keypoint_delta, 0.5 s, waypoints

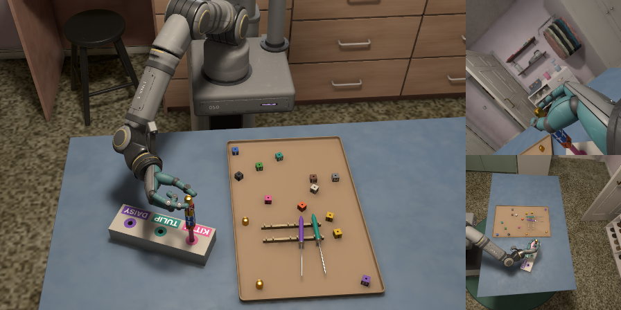R -89 835 697, 93 4 -38, -38 0 -93, 11, tips 12 23 105, 13 56 106, 5 37 59. Base. Camera 1852, 0 71 70, 100 0 0

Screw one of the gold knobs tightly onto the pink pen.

R492503479507502544520503550t500501499i500500500m500500504 B500500500
